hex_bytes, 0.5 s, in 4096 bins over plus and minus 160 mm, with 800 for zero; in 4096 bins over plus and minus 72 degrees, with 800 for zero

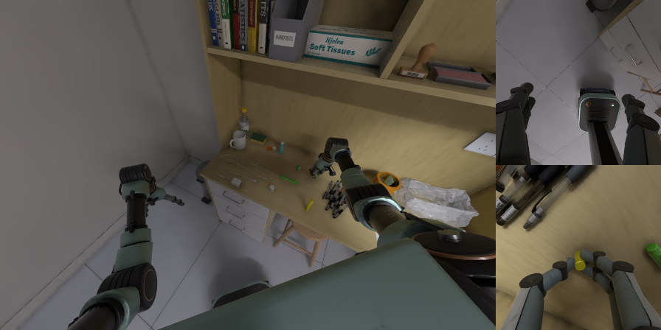R 376 723 550, -3 99 10, -96 0 -28, 6, tips 0 -13 145, 12 11 146, -12 10 147. L -366 669 325, 0 100 0, 96 0 28, 126, tips 0 75 145, 12 -74 147, -12 -74 147. Camera 1512, 0 76 65, 100 0 0

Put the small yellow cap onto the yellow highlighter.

8CE8F34E97B28486F7FFF80081D7F08007ED801800800800800800800800800800000800800800800800800800800800
